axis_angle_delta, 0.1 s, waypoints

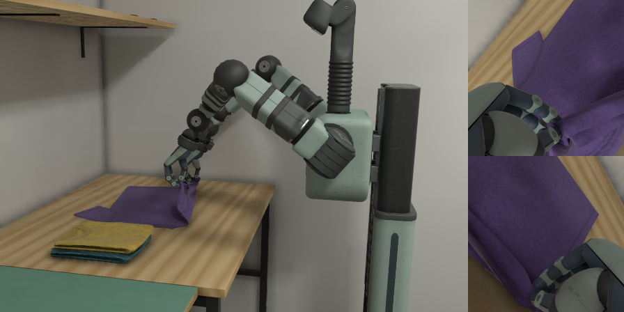R 549 -292 42, -23 -4 -97, 96 17 -23, 0, tips 8 36 102, 14 47 105, 4 50 105, -10 43 102. L 510 3 110, -21 -4 -98, -97 -15 21, 0, tips 15 -41 101, 22 -48 105, 4 -45 104, -10 -42 102. Base. Camera 67 1416 497, 19 -96 -20, -98 -20 2

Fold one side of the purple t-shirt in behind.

right position: 0.4 0.1 0.0; thumb: 0.8 2.4 -1.2; index: 0.3 -1.6 -0.7; middle: 0.1 -0.8 -0.4; ring: 0.0 0.0 0.0
left position: 1.0 0.2 -0.5; thumb: 0.1 -1.8 -1.1; index: -0.5 1.6 -0.8; middle: 0.0 0.5 -0.2; ring: 0.0 0.0 0.0
base: 0.0 -0.1 0.0
